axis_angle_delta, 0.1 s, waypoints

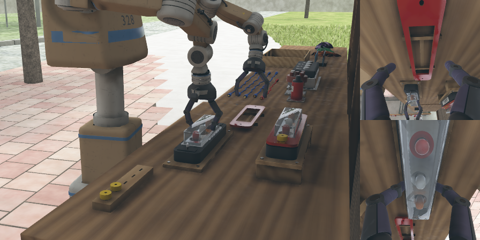R 349 -80 80, 3 14 -99, -99 17 0, 50, tips 0 -33 146, 0 33 146. L 481 351 97, -6 -40 -91, 99 -15 0, 98, tips 0 58 146, 0 -57 147. Base. Camera 546 -1359 476, -20 94 -28, 98 21 0

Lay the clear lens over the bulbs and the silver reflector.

right position: 0.0 0.0 -0.1; rotation: 0.17 0.83 -0.53 0.4; gripper: 3.6; thumb: 0.0 0.7 -0.1; index: 0.0 -1.1 -0.2
left position: -0.1 -0.7 -0.7; rotation: 0.92 0.39 -0.04 0.1; gripper: 9.7; thumb: 0.0 -0.1 0.0; index: 0.0 0.0 0.0
base: 0.0 0.0 -0.1
